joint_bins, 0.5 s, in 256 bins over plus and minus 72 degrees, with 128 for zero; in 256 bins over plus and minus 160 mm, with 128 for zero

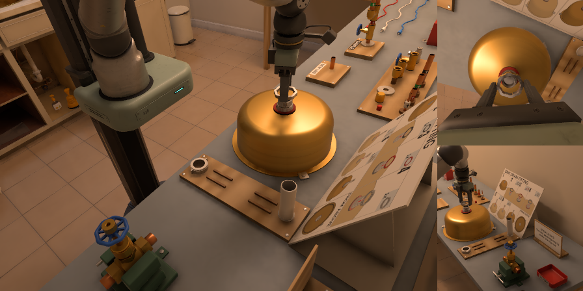R joints 27 51 71 111 -55 63 -135, 476 190 172, 0 0 -100, 39 -92 0, 59. Torso joints 541. Camera 790 -402 584, -52 53 -67, 77 63 -10

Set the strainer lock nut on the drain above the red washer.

127 129 127 128 126 127 127 118 128
